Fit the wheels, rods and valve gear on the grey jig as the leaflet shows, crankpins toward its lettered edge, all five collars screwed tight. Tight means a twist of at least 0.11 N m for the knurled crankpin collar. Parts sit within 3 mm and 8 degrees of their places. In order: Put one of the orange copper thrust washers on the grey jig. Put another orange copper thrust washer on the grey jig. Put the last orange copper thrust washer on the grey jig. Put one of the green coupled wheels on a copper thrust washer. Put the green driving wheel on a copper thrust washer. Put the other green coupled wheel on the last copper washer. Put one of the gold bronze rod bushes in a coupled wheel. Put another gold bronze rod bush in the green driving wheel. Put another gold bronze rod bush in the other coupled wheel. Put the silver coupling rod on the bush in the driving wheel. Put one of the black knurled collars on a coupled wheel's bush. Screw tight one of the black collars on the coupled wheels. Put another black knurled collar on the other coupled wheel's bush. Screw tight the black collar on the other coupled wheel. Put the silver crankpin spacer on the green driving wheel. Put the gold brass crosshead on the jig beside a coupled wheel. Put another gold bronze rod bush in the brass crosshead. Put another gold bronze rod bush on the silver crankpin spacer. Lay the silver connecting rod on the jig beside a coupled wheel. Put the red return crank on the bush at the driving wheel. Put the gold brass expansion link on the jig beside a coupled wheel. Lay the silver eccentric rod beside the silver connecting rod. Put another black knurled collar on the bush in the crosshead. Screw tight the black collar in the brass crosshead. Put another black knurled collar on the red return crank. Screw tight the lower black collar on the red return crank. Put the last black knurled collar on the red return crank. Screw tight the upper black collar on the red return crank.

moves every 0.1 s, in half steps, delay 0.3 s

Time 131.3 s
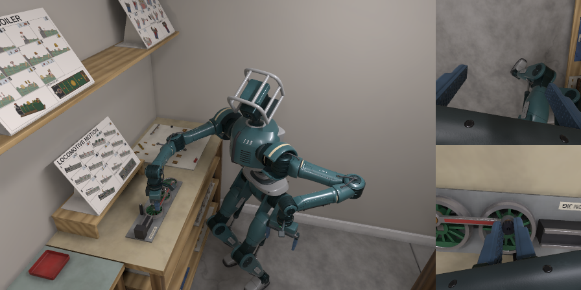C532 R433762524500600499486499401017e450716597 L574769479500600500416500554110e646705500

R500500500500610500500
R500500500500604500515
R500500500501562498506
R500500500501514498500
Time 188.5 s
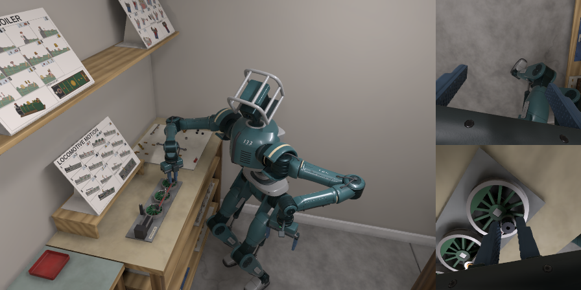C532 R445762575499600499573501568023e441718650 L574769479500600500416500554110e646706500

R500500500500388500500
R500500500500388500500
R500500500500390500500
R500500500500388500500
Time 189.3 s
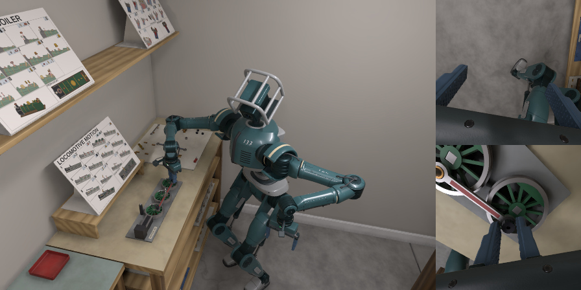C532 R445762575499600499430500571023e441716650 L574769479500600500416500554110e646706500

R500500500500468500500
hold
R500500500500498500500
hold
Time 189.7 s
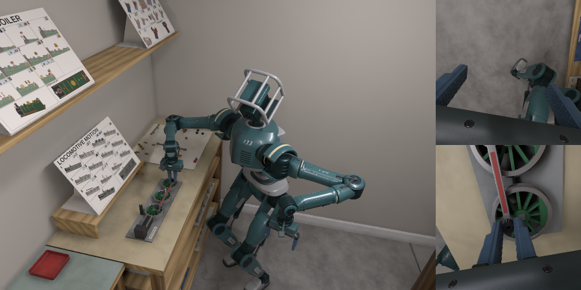C532 R445762575500600499402500517017e441716650 L574769479500600500416500554110e646706500

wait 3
R500500500500544500500e499494502
R500500500500590500500
R500500500500610500500
R500500500502610501500
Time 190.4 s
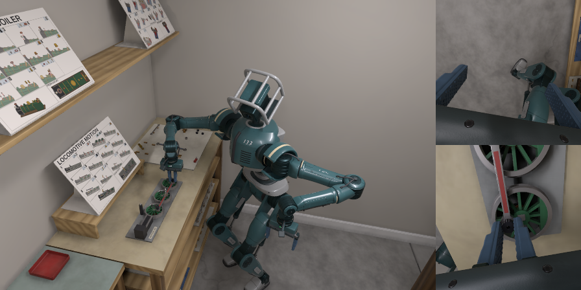C532 R445762575500600499402500519017e441715650 L574769479500600500416500554110e646706500

R500500500502612501500
R500500500500612500500
R500500500499612502500
R500500500500612500500
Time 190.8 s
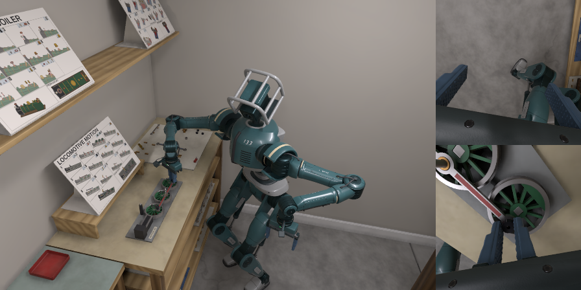C532 R445762575500600499436500577017e441716650 L574769479500600500416500554110e646706500

R500500500500614500500
R500500500500612500500
R500500500500612500500
R500500500500612500500e500500500
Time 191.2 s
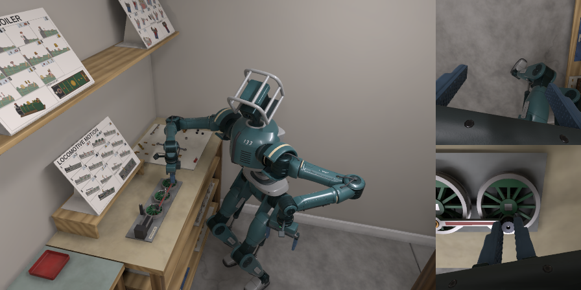C532 R445762575500600499521501598017e441718650 L574769479500600500416500554110e646706500

R500500500500612500500
R500500500500612500500
R500500500500614500500
R500500500500612500500
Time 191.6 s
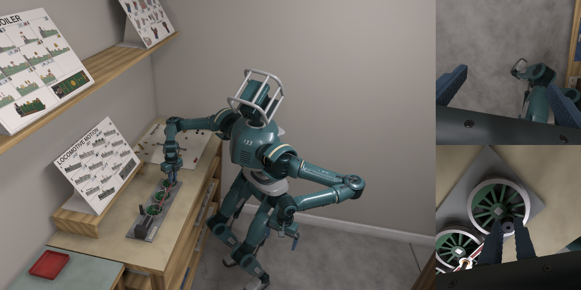C532 R445762575499600499580501561017e442718650 L574769479500600500416500554110e646706500

R500500500500612500500
R502500501500612500500
R502500501500612500500
R502500501500612500500
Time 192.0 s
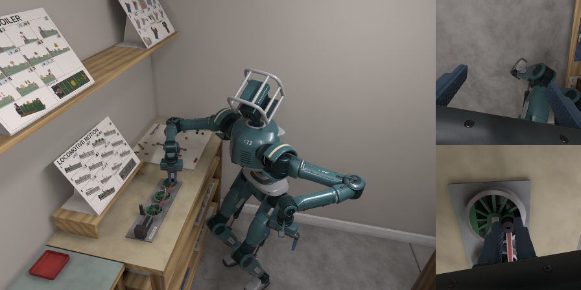C532 R445762575499600499599501484017e442720649 L574769479500600500416500554110e646706500

R502500501500610500500e500500500
R502500501500612500500
R502500501500612500500
R502500501500612500500
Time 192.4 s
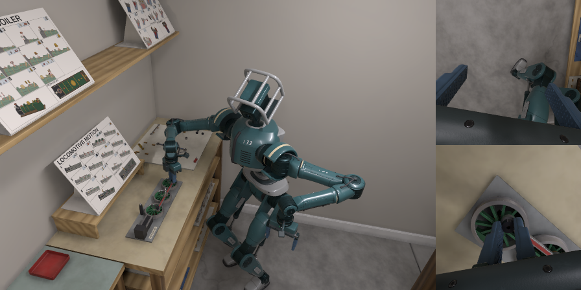C532 R445762575499600499556500417017e442721649 L573769479500600500416500554110e646706500

R502500501500612500500
R501500498500612500500
R501500498500612500500
R501500498500604500515
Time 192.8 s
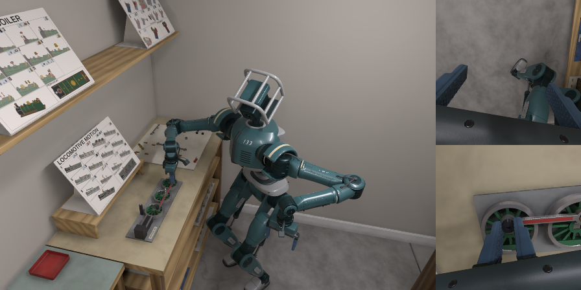C532 R445762575499600499479499402017e442722649 L573769479500600500416500554110e646706500

R502500501498564499506
R500500500500514500500
R499500502500456500500
R500500500500412500500
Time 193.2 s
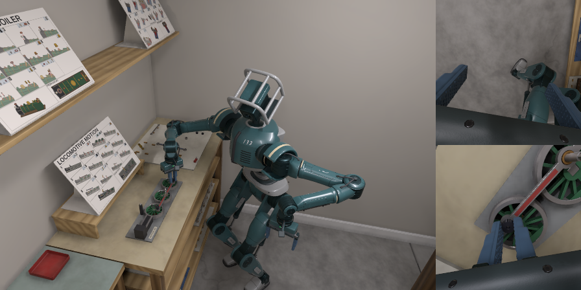C532 R445762575499600500413499451025e443725648 L574769479500600500416500554110e646706500

R500500500500392500500
R500500500501390498500
R500498500501388498500
R500498500500390500500
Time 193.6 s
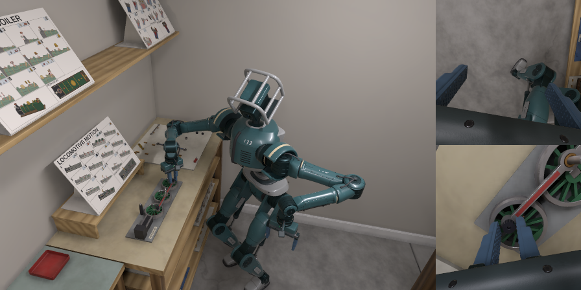C532 R445762575499600499437499422023e443724649 L574769479500600500416500554110e646706500

R500500500500390500500
R500502500500390500500
R498500499500390500500e497486503
R500500500500388500500
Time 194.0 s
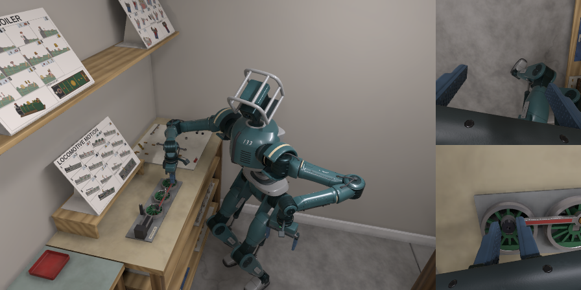C532 R445762575499600500512500401023e442722649 L574769479500600500416500554110e646706500

R500500500500390500500
R500500500500390500500
R500500500501388498500
R500500500501388498500
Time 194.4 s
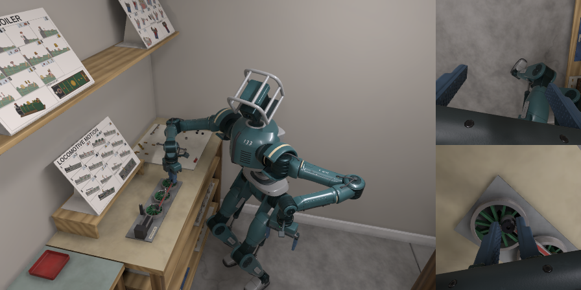C532 R445762575499600500573501432023e442720649 L574769479500600500416500554110e646706500

R500500500498388499500
R499500502498390499500
R499500502500390500500
R500500500502388501500
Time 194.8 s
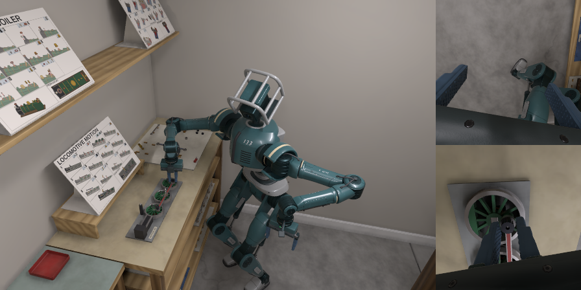C532 R445762575499600500600501505023e442719649 L574769479500600500416500554110e646706500

R501500498500388500500
R500500500501388498500
R500500500501392498500
R500500500500390500500
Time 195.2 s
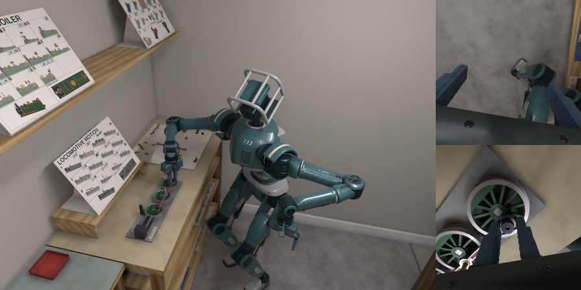C532 R445762575499600500567501575023e442718650 L574769479500600500416500554110e646706500

R500500500500388500500
R500500500500388500500
R500500500500388500500e499488504
R500500500500388500500
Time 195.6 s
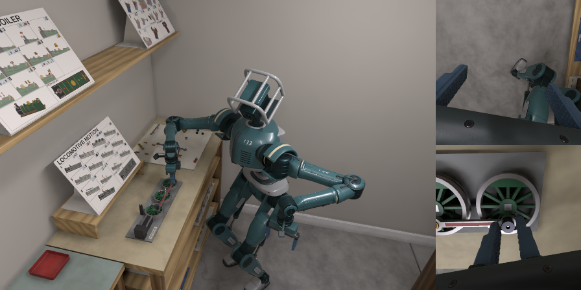C532 R445762575500600499493501600023e441717650 L574769479500600500416500554110e646706500

R500498500500388500500
R500500500500396500484
R498500499500430500500
R500500500500468500500
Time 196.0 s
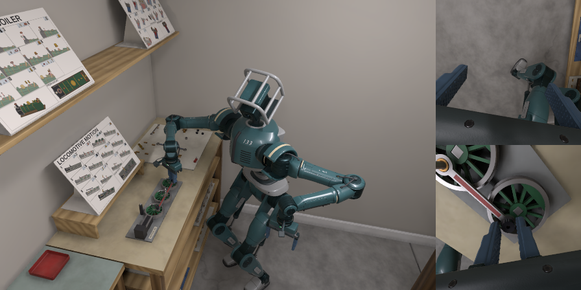C532 R445762575499600499417500556023e441715650 L574769479500600500416500554110e646706500

hold
hold
hold
hold
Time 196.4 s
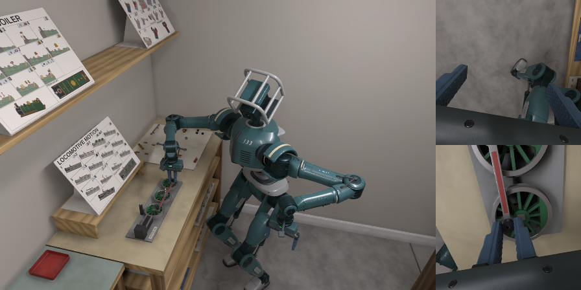C532 R445762575499600499401500517017e441715650 L574769479500600500416500554110e646706500

hold
R500500500500544500500
R500500500500588500500
R500500500500610500500
R500500500500610500500
R500500500500612500500
